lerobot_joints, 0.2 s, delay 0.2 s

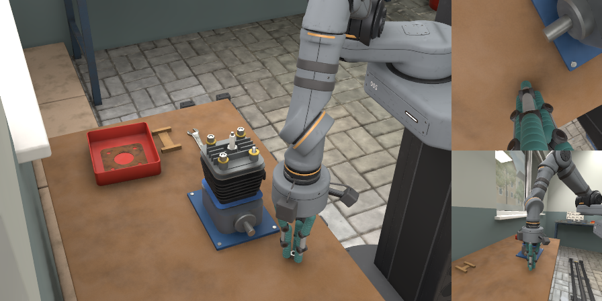R joints 25 -70 49 112 -6 23 30, 447 181 16, 0 -1 -100, 16 -99 0, 12. Torso joints 778. Base. Camera 863 844 852, -30 -74 -61, -92 38 0
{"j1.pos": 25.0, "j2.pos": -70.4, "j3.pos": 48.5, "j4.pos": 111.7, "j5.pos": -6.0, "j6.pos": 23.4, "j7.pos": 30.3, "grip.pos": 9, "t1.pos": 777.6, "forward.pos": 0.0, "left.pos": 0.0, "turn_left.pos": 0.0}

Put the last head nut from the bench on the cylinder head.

{"j1.pos": 24.9, "j2.pos": -70.3, "j3.pos": 47.5, "j4.pos": 112.0, "j5.pos": -6.2, "j6.pos": 24.2, "j7.pos": 30.1, "grip.pos": 0, "t1.pos": 777.7, "forward.pos": 0.0, "left.pos": 0.0, "turn_left.pos": 0.0}
